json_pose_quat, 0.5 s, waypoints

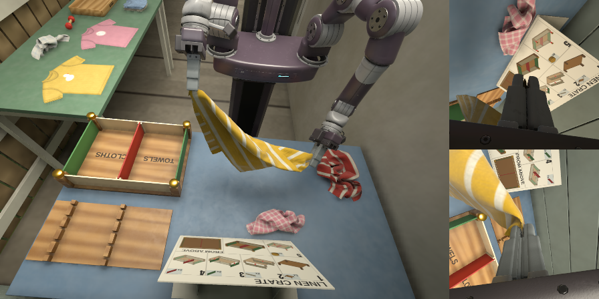R 447 -243 1283, 69 0 -72, 72 0 69, 3. L 479 176 1010, 70 -38 -61, 72 31 63, 6. Base. Camera 877 -158 1644, -56 2 -83, -6 100 6
{"right": {"position": [0.447, -0.243, 1.283], "rotation": [0.261, 0.656, 0.657, 0.264], "gripper": 0.003}, "left": {"position": [0.479, 0.176, 1.010], "rotation": [0.432, 0.582, 0.683, 0.092], "gripper": 0.006}, "base": [0.000, 0.000, 0.000]}

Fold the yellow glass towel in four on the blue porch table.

{"right": {"position": [0.443, -0.248, 1.230], "rotation": [0.244, 0.662, 0.665, 0.245], "gripper": 0.006}, "left": {"position": [0.464, 0.219, 1.056], "rotation": [0.395, 0.604, 0.667, 0.186], "gripper": 0.003}, "base": [0.000, 0.000, 0.001]}
